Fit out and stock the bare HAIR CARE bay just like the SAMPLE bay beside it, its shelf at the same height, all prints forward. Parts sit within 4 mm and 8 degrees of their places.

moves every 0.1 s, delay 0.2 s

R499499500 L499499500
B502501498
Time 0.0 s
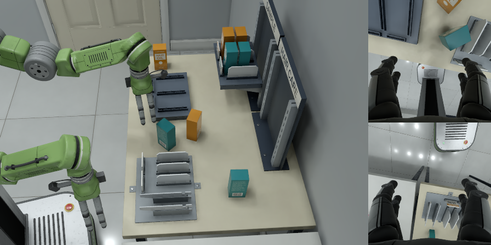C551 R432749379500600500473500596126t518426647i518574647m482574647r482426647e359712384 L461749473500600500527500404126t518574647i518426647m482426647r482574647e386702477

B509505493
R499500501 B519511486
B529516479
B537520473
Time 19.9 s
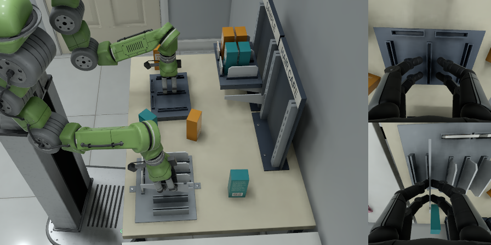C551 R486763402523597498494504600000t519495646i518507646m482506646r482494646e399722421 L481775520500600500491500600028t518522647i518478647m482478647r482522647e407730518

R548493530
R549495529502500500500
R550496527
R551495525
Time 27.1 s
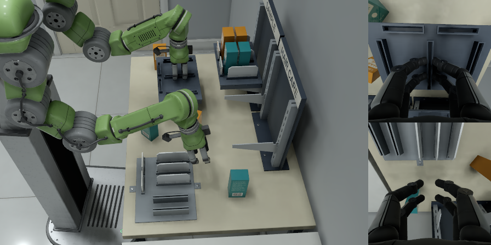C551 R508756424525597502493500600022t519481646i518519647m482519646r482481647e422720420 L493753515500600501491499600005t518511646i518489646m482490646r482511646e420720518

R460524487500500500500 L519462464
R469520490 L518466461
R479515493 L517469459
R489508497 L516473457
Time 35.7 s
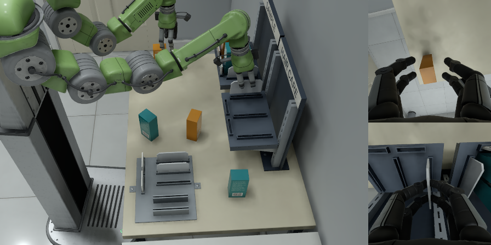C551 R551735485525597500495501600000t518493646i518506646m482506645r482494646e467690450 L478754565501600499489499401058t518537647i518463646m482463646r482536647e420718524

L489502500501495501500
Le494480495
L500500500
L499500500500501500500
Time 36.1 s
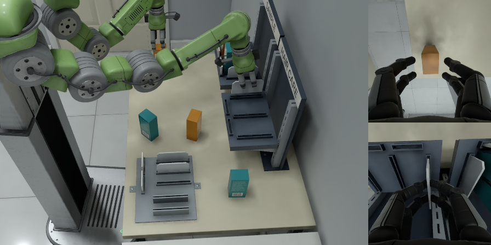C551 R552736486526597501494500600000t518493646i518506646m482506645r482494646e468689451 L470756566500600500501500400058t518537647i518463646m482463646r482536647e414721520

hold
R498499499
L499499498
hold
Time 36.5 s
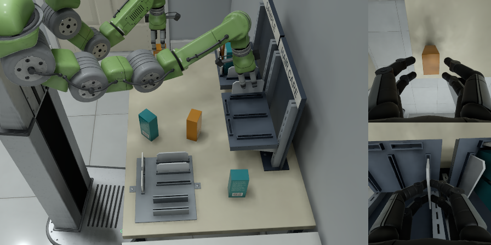C551 R552736486526597501494500600000t518493646i518506646m482506645r482494646e467689451 L470756567500600500501500400058t518537647i518463646m482463646r482536647e414721520

hold
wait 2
R498499498 L500500498
hold
hold
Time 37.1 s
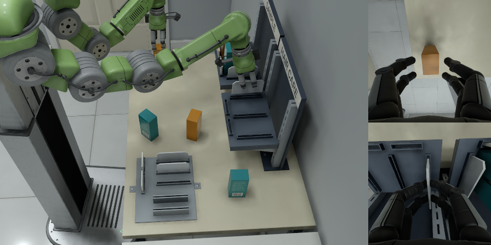C551 R552736486526597501494500600000t518493646i518506646m482506645r482494646e467689451 L470756566500600500501500400058t518537647i518463646m482463646r482536647e414721520

hold
R499502499500501500500i500456463m500460468
R499505498499502500500
R498508498
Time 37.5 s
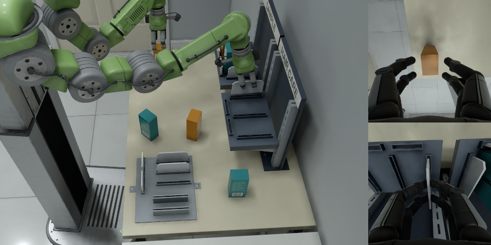C551 R552736486526597501494500600000t518493646i518506646m482506645r482494646e467689451 L470757566500600500501500400058t518537647i518463646m482463646r482536647e414721520

R498509499500501499500
R498510499
R498508499
R499504499500500500500
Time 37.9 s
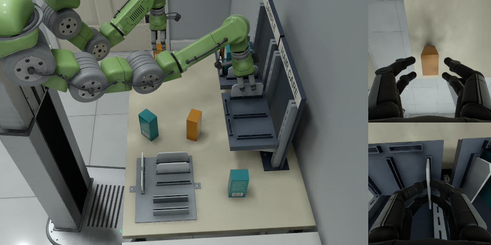C551 R552740486526597500497501600000t518493646i518506646m482507645r482494646e467690451 L471757566500600500501500400058t518537647i518463646m482463646r482536647e414721520

hold
R499499499
hold
hold
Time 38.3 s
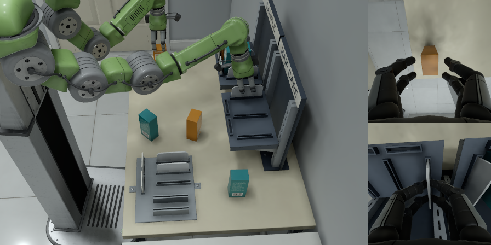C551 R552742486526597500497501600000t518493646i518506646m482507645r482494646e467691451 L471757566500600500501500400058t518537647i518463646m482463646r482536647e414721520

hold
Rt500517491i500474485m500477487r500525486
R498500499t500499500i500499500m500499500r500501500
Ri500501500m500501500r500499500
Rt500499500i500501500m500501500r500499500
Rt500499499i500501499m500501499r500499499
Rt500498499i500502499m500502499r500498499
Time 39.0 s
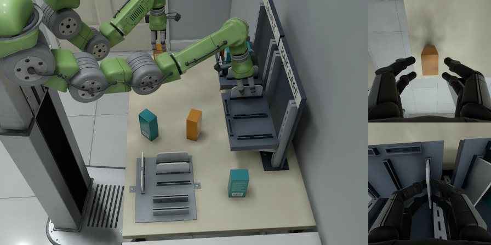C551 R552742486526597500497501600001t518490646i518508647m482509646r482491647e466691451 L471757566500600500501500400058t518537647i518463646m482463646r482536647e414721520

Rt500491500i500511500m500509500r500490500
R499498499t500491501i500511500m500510501r500490500
R499492499t500494501m500508501r500492500
R498485498r500497500
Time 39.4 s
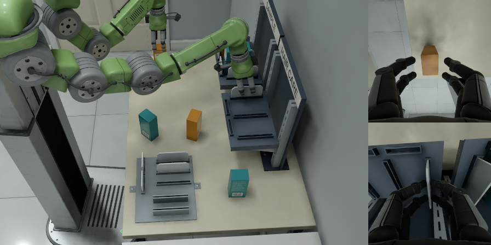C551 R551742486526597500497501600007t518487646i518511646m482511646r482488646e466691451 L471757566500600500501500400058t518537647i518463646m482463646r482536647e414721520

R496476496i500501500m500501500
R491472491
R479474481
R467483471500499501500
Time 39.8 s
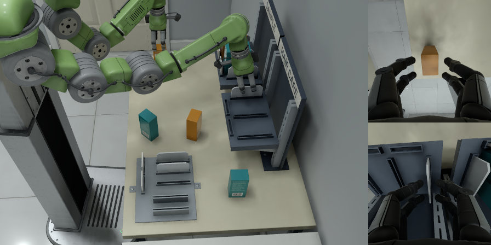C551 R551735485526596500497501600022t518481647i518519646m482519647r482481646e466690450 L471757566500600500501500400058t518537647i518463646m482463646r482536647e414721520

R460497465
R458509462
R458520462500500501500
R460525463
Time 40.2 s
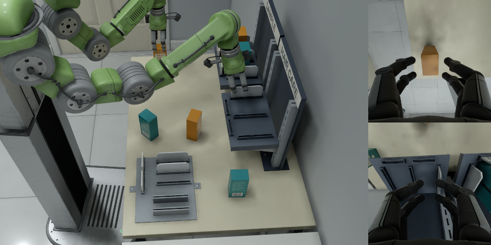C551 R538730474526596501496500600022t518481647i518519646m482519646r482481646e455701442 L470757566500600500501500400058t518537647i518463646m482463646r482536647e414721520

R461528463
R462528463500499501500
R461528462
R461527462
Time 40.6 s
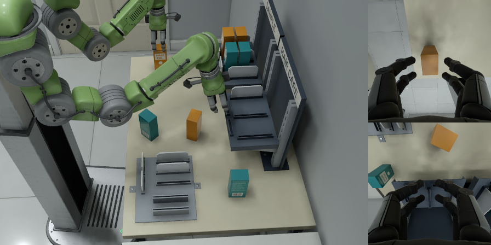C551 R523740459527596501495500600022t518481647i518519646m482519646r482481646e438713432 L470757566500600500501500400058t518537647i518463646m482463646r482536647e414721521

R461527463
R461527464
R460528466
R461528468
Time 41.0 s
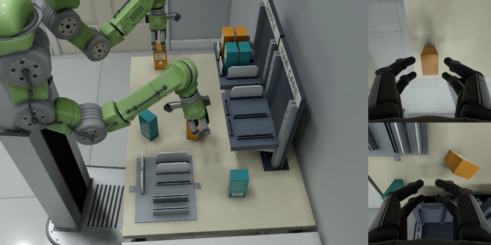C551 R507751444526596502494499600022t518481647i518519646m482519646r482481646e419721423 L470757566500600500501500400058t518537647i518463646m482463646r482536647e414721521

R462530472
R466529477
R475523484
R484516490
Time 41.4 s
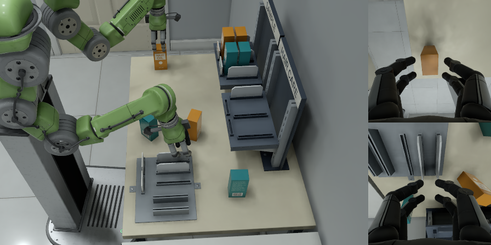C551 R492763431526597502494499600022t518481647i518519646m482519646r482481646e401724419 L470757566500600500501500400058t518537647i518463646m482463646r482536647e415721521

R493508495500499500500
hold
hold
hold
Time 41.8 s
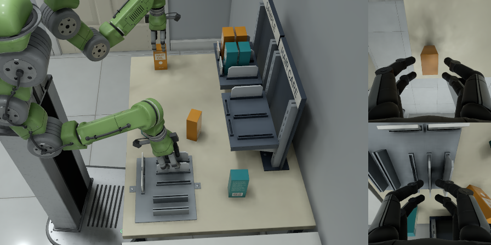C551 R486769428526597502493499600022t518481647i518519646m482519646r482481646e395724419 L470757566500600500501500400058t518537647i518463646m482463646r482536647e415721521

hold
hold
R499508501499501500500t500505500i500496500m500496500r500504500
R500516502i500495500m500495500r500505500
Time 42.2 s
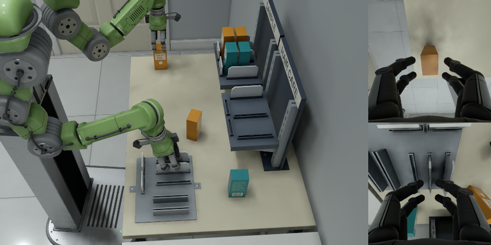C551 R487769428526597502493499600022t518481647i518519646m482519646r482481646e396724419 L470757566500600500501500400058t518537647i518463646m482463646r482536647e415721521

R500519502t500505500
R499516501t500505500i500495500m500495500r500505500
R499509500t500505500i500495500m500495500r500505500
R499503499t500505500i500495500m500495500r500505500
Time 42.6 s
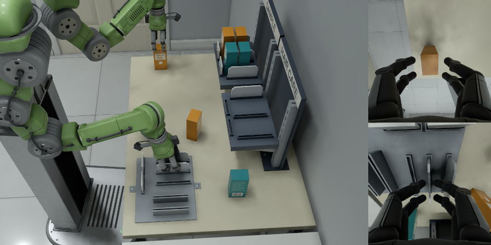C551 R487774428525597501494500600012t518486647i518515646m482515647r482485646e395725418 L470757566500600500501500400058t518537647i518463646m482463646r482536647e415721521

Rt500505500i500495500m500495500r500505500
Rt500505500i500495500m500495500r500505500
Rt500501500i500495500m500495500r500505500
Rt500507497i500491496m500491496r500508496
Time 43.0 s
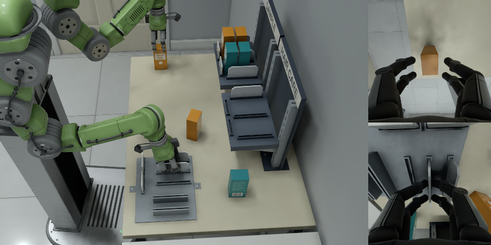C551 R487776428526597501494500600002t518492647i518510647m482509647r482491647e395725418 L470757566500600500501500400058t518537647i518463646m482463646r482536647e415721521

Rt500519489i500474484m500474484r500526485
R499499500t500530480i500460470m500461470r500539470
R499494500t500532477i500458466m500458466r500542466
R500486500
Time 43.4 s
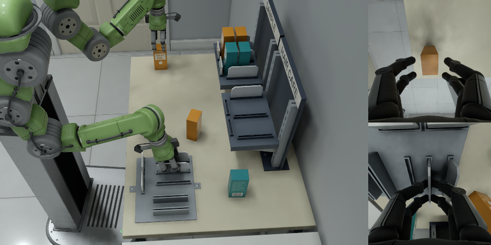C551 R487776428526597501494500600000t518493646i518507646m482507646r482493646e395725418 L470757566500600500501500400058t518537647i518463646m482463646r482536647e415721521

R503474501
R508464503t500531479r500541468
R517457506t500530479 L499499500
R525456507
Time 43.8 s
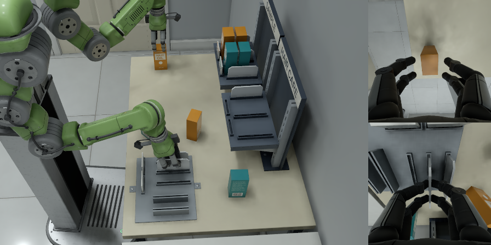C551 R488767429526597501494500600000t518494646i518507646m482507646r482494645e398724419 L470757566500600500501500400058t518537647i518463646m482463646r482536647e415721521

R532456508
R536460508500500500500
R540463508
R542467507
